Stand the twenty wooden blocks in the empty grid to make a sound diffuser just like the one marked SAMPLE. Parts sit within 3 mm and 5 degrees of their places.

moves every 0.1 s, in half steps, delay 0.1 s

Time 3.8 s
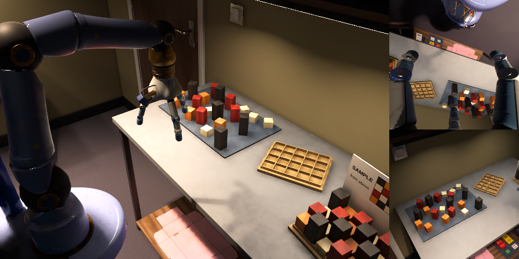C534 R477630449500600500457500590142t500418647i571541647m429541647e415556397

hold
R501506503501504498500t500506500i495497500m505497500
R503516511502510497500t500512500i490494500m510494500
R506528517503518495500t500511500i490494500m510494500
R508536523504524493500t500509499i491495499m509495499
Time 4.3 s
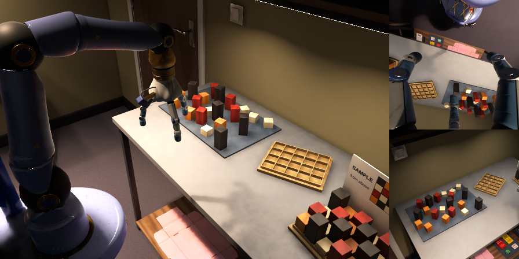C534 R477632450502600501462500592130t500427647i563536647m437536647e415556397

R507542524505526491500t500506500i491495500m509495500
R508544527507528492500t500505500i490495500m510495500
R509540525507528492500t500506500i490494500m510494500
R508538523507524492500t500507500i490494500m510494500
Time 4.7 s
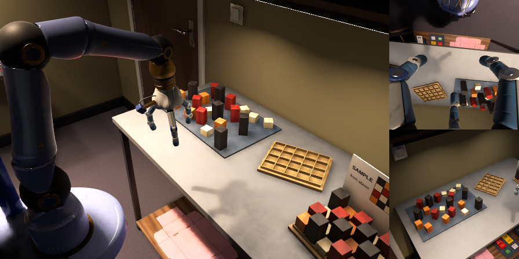C534 R479642456508600504482498598107t500435647i552530647m448530647e418556399

R505530519506520494500t500508500i490494500m510494500
R504522514505516496500t500508500i490494500m510494500
R502514508504510497500t500508500i490494500m510494500
Rt500508500i490494500m510494500
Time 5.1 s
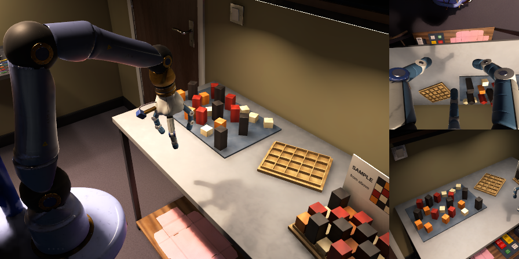C534 R481648460512599506496495600083t500445647i540523647m460523647e421557402

R500500500t500509500i496497500m504497500
Rt500510500i495497500m505497500
Rt500512500
Rt500504499i493496498m507496498
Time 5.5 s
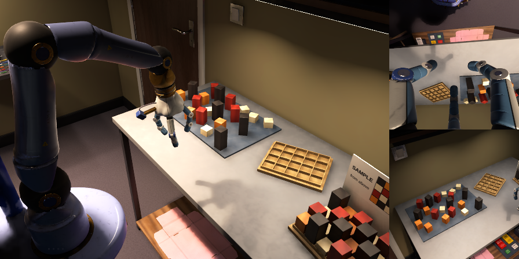C534 R481648460512599506496494600064t500456647i533519647m467519647e421557402

Rt500501500i499500500m501500500
Rt500503500
R500500500t500511498i490494497m510494497
Rt500502500i501500500m499500500e505492503
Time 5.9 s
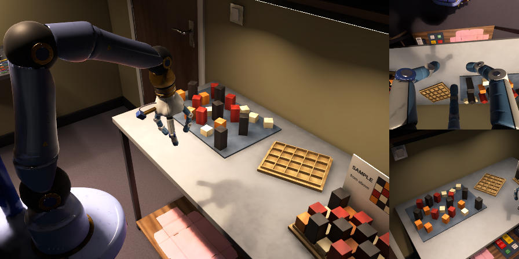C534 R481648460513599506496494600057t500461647i531518647m469518647e421557402

R500502500t500500501e509482505
Rt500497501e510474506
Re511472509
Ri501501500e513468510
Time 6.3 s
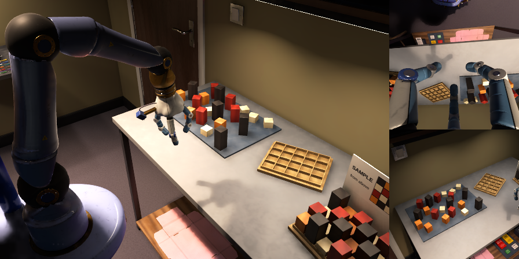C534 R481648460513599506496494600055t500464647i531517646m469517646e422553402

Re516466509
Re514468508
R498498499e511474509
Re508478507
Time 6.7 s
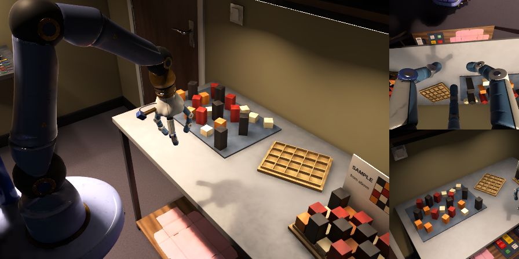C534 R481649460512599506496494600056t500464647i531518646m469518646e426546405

hold
Re503492502
hold
hold
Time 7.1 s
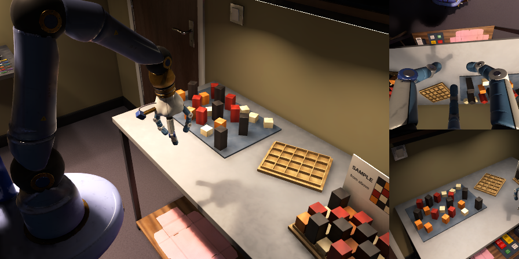C534 R481648460512599506496494600056t500464647i531518646m469518646e427543406

hold
hold
B501500500
B505500502
B511500505
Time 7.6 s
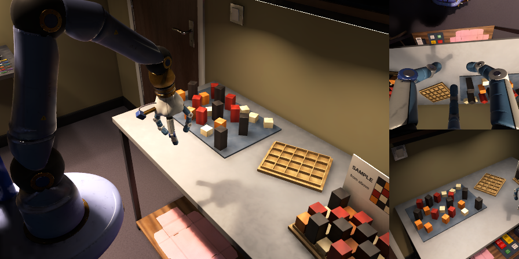C534 R481648460513599506496494600056t500464647i531518646m469518646e427543406

B518499509
B524499512
R503500499 B530500514
B535500516
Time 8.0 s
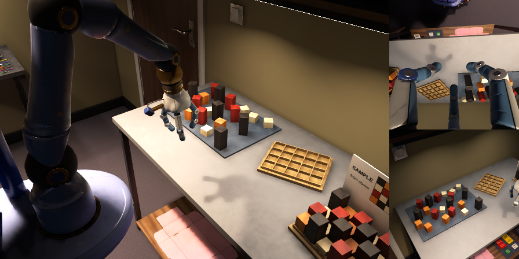C534 R487648466512599507493494600056t500464647i531518646m469518646e433543409

B540499519
B542499520
B544499521
B544499521
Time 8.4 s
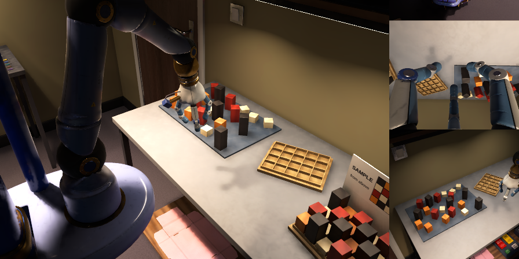C534 R498648479512599507487494599056t500464647i531518646m469518646e448543419

B545500521
B543500520
B541499519
B537499517
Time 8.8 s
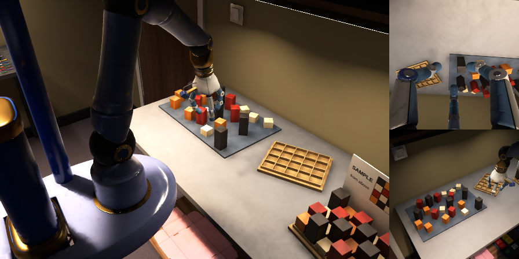C534 R509648494511599508481494598056t500464647i531518646m469518646e463543430

B532499515
B527500513
B521500510
B514499506
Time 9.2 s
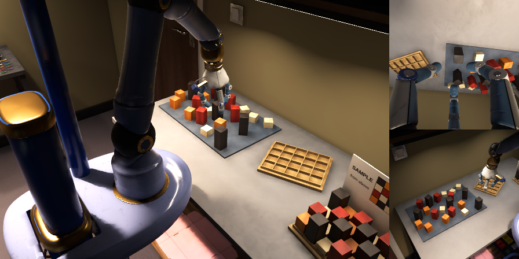C534 R516648503511599508477494597056t500464647i531518646m469518646e474543439

B506499503
hold
hold
hold
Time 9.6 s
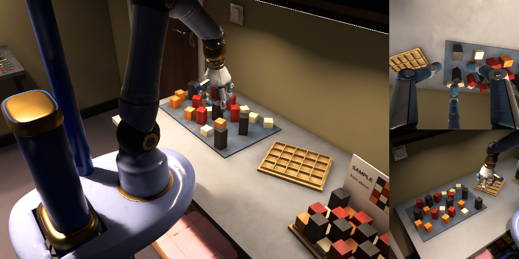C534 R518648506511599509476494597056t500464647i531518646m469518646e476543442

hold
hold
R495510515499494502500
R489520531496486502500
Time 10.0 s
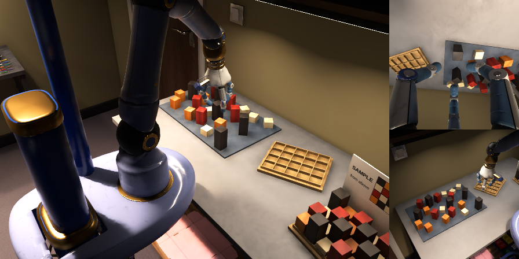C534 R518648506511599509476494597056t500464647i531518646m469518646e476543442

R485530545495478503500
R483534554495472503500
R482538558493468505500
R480540560493468505500
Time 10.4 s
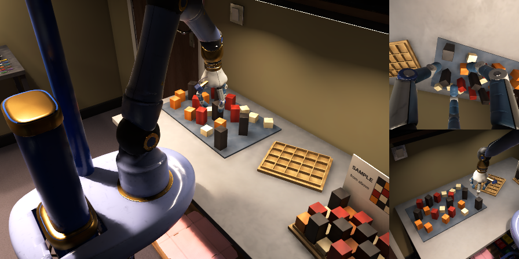C534 R515654515508600506461498592056t500464647i531518646m469518646e482547450

R479542561495468506500
R480540560495468506500
R483536554496470505500
R483532544497476503500
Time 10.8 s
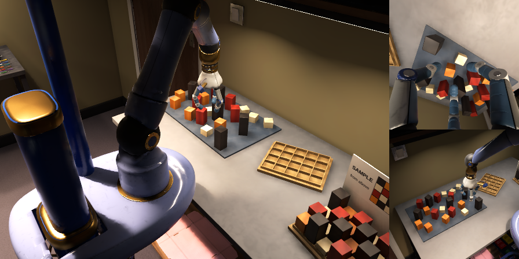C534 R510664530502600501438501578056t500464647i531518646m469518646e490555463

R489530528500486503500
R494528516502494501500
R498516506
R499504502
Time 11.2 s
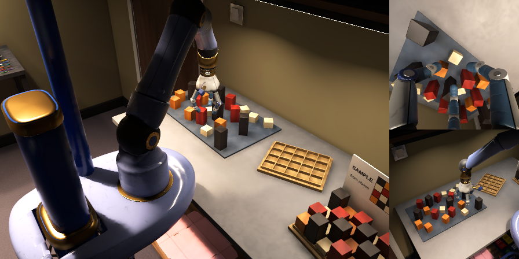C534 R508670535500600500431500572056t500464647i531518646m469518646e494561470

hold
R501500498500500500500
hold
R500498500
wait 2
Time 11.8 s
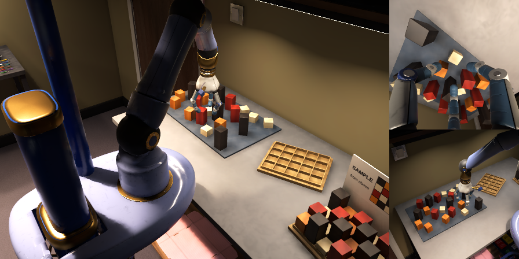C534 R508671535500600500430500572056t500464647i531518646m469518646e494561470

hold
R499522502
R496546502
R497564500
R500570500
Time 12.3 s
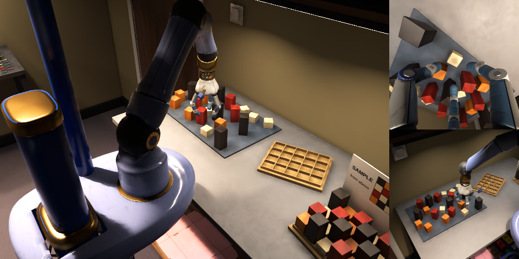C534 R507674535500600500430500572056t500464647i531518646m469518646e494564473

R500568500
R498560499
R500546497
R501534498
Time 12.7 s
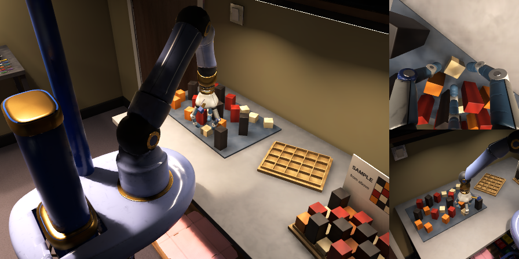C534 R507691536500600500431500572056t500464647i531518646m469518646e497571479

R500520500
hold
hold
hold
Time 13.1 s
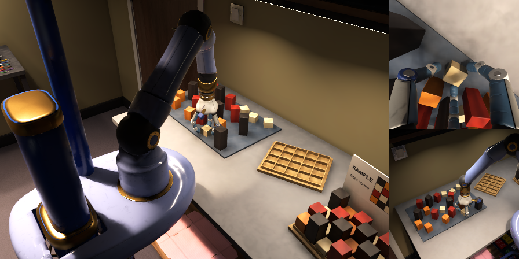C534 R507696536500600500431500572056t500464647i531518646m469518646e498574481

Rt500505500i495498500m505498500
Rt500511500i491495500m510495500
Rt500512500i490494500m510494500
Rt500503499i497498499m504498499
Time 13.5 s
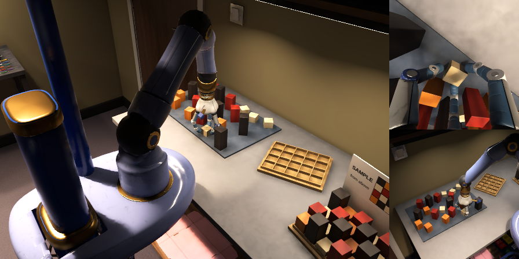C534 R507696536500600500431500572047t500468647i528516646m472516647e498574481

Rt500503498i493496497m507497497
Rt500506496i488494494m512494494
R500486500t500508497i486493494m514493494
R500462500
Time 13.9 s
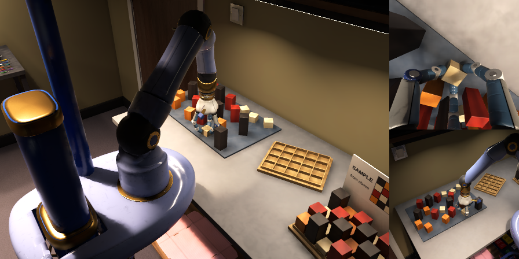C534 R507695536500600500431500572038t500475645i525513646m476512646e498574481

R504436498
R511416494m513495495
R528412482500508500500
R553424469500518500500
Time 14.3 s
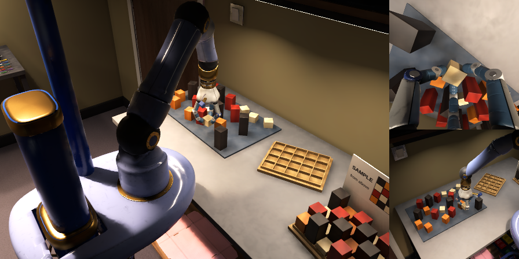C534 R509680535500600500431500572037t500475645i525512645m476512646e496567475

R575444459499526502500
R587468451499532502500
R591490447500534500500
R592504445500534500500
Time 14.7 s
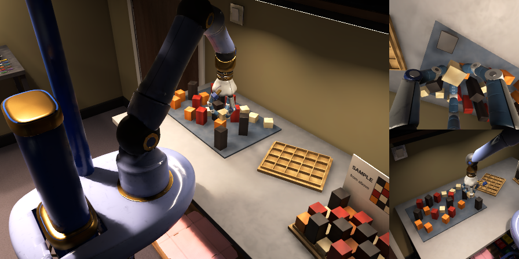C534 R523670527500600500445500584037t500475645i525512645m476512646e498560465

R594512446500534500500
R594514446498536499500
R591512447498536499500i486495495
R594512446500536500500
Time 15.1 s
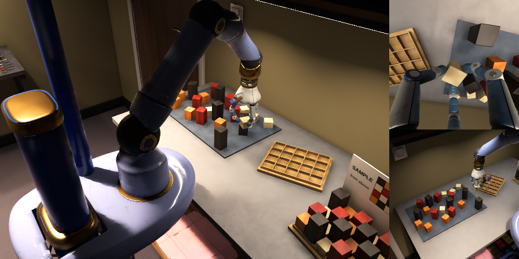C534 R544672515500600500469500595037t500475645i525512645m476512646e506563460

R595512445500534500500
R592512445498534499500
R592512445500534497500
R595514445500534497500
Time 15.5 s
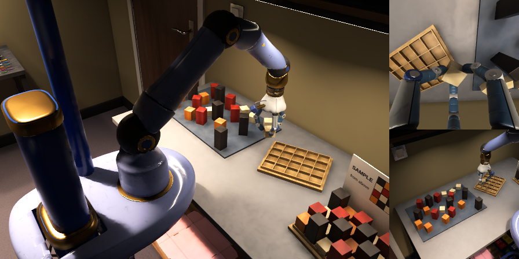C534 R565675503499600500496500600037t500475645i525513645m476512646e515568457

R595514445501536498500
R591514447501534498500
R591512447498534499500
R591512447498534499500
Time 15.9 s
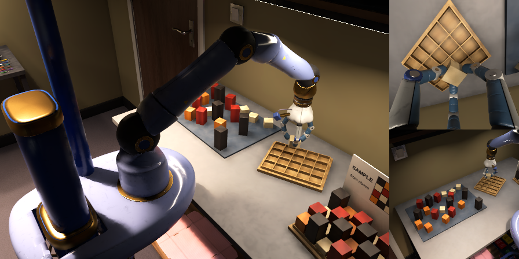C534 R588678489500600500525500597037t500475645i525513645m476512646e525577454

R587514451500532497500
R576514458501528498500
R558518466500520497500i486496495m514496495
R533528481
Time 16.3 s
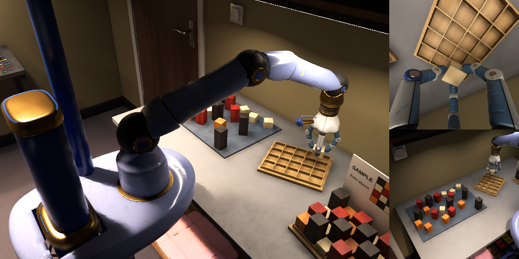C534 R606681479499600500547500588037t500475645i525513645m476512646e534592451

R514526493
R504512498
R500502500500500500500
hold
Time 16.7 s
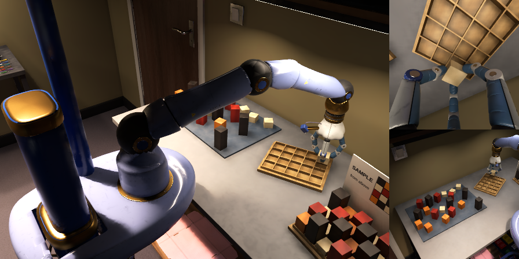C534 R609685478500600500548500588037t500475645i525513645m476513646e537598450

R500500500
hold
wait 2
R500510503501500498500
R500522506
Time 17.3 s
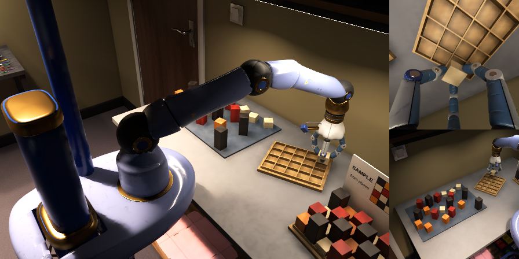C534 R609685478500600500548500588037t500475645i525513645m476513646e537598450

R499524504
R500518503
R500514500
R500510500
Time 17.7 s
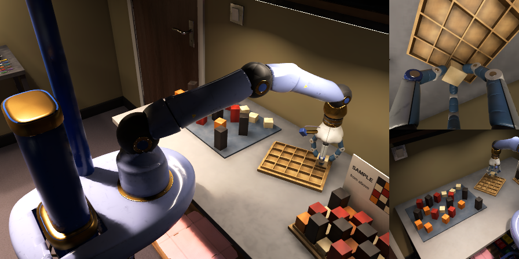C534 R609690478501600500548499588037t500475645i525513645m476513646e537600451

R500508500
R500508500
R500512500
R500512500
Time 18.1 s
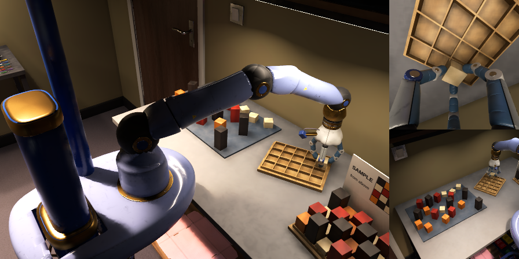C534 R609692479501600500548499588037t500475645i525513645m476513646e538602451

R500508500
hold
hold
hold
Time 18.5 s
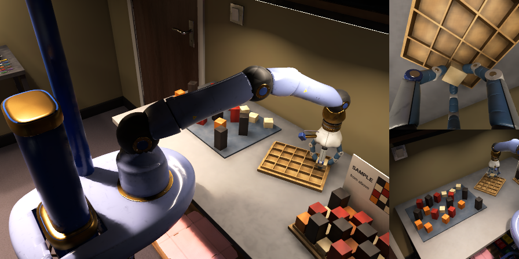C534 R609694479501600500548499588037t500475645i525513645m476513646e538603451

R501500498t500503499i493498498m508498498
R501502498t500501500i499500500m501500500
Rt500499500i501500500m499500500
Rt500498500i501501500m499501500
Rt500497500i501501500m498501500
Rt500497500i502501500m498502500
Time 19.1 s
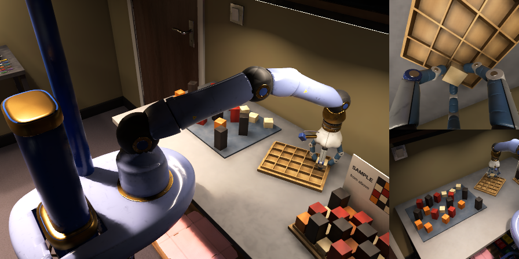C534 R610694478501600500548499588041t500473645i527514646m474514646e538603451

R500496500t500493501i505504500m495503500
R499490502t500493501m496503500
R499472502t500494501i502503500m497503500
R495456506
R482448527502500501500i500501501
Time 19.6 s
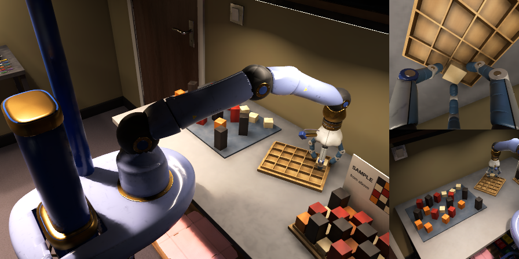C534 R610691479501600500548499588053t500466646i531517646m470517646e538601451

R467450553503500500500
R456464573501502498500t500499500m499500500
R448480582503504497500
R447488586504504498500
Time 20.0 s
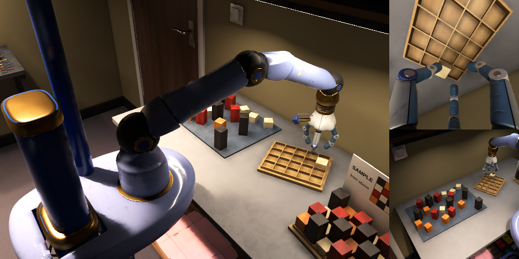C534 R604682487501600502549498587055t500465646i532518647m469518646e533592455

R447488586504502498500
R447488586504502498500
R445488585504504498500
R448488585504504498500
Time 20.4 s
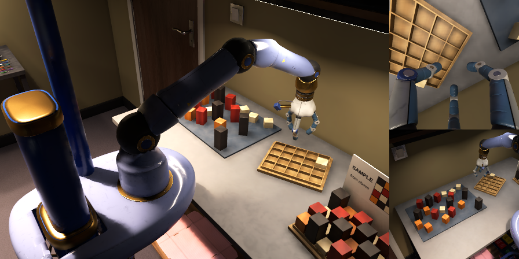C534 R591679508504600504551494586056t500464646i532518647m469518646e526587463

R448490585504502498500
R447490586504502498500
R447488586504502498500
R447488586504502498500
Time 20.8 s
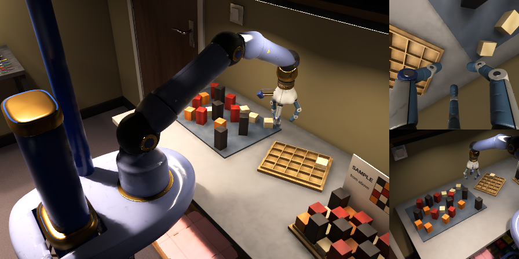C534 R579677527505600507553491584056t500464646i531518647m469518646e519586472

R447490586504504498500
R448488585504504498500
R448490582504502498500
R454496574504502498500
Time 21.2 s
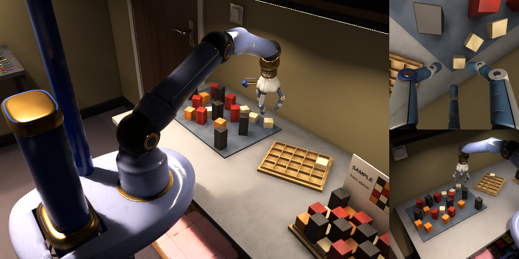C534 R567674546507599509555488583056t500464646i531518647m469518646e513589481

R463504561504502498500
R477518539
R490526518
R496518507
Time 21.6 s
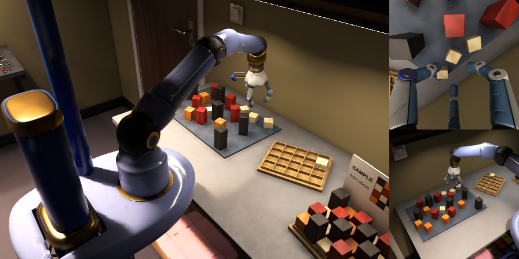C534 R559675559508599511556486582056t500464646i531518647m469518646e508595487

hold
hold
hold
hold
hold
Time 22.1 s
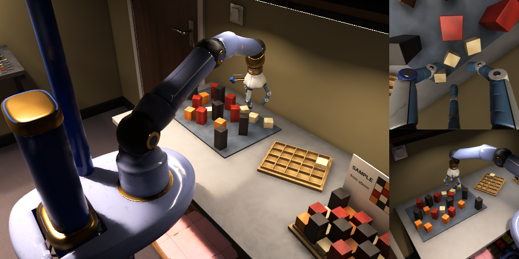C534 R558678560508599512556486582056t500464646i531518647m469518646e508596488

hold
R498524499500496500500
R497550497500492500500
R498562496
R500562497
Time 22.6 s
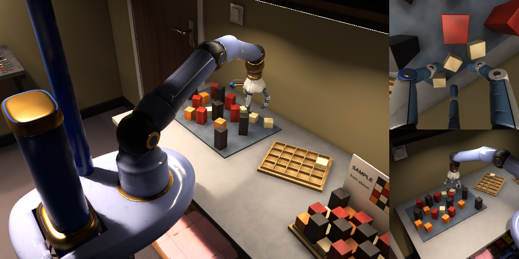C534 R558685560507599512553486584056t500464646i531518647m469518646e509598488

R500554500
R500542500
R498522499
hold
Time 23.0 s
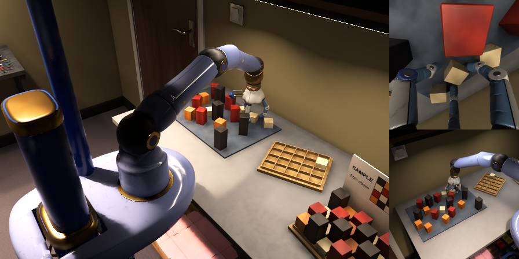C534 R558696559507599512553486584056t500464646i531518647m469518646e510604490

R500498500
hold
Rt500502501i497498500m502499501
Rt500507501i492495500m507497501
Rt500511500i489494500m510495500
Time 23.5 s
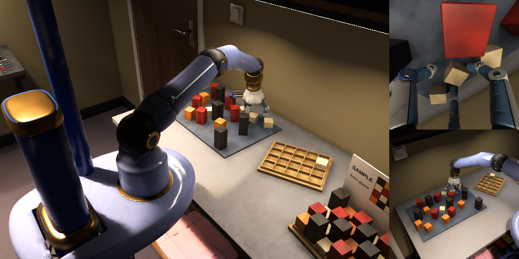C534 R558696559507599512553486584055t500464646i531518647m469518646e510604490

Rt500503499i497498499m503498499
Rt500506498i492496497m508495497
Rt500508497i488493495m513493495
Rt500510497i485492494m515492494
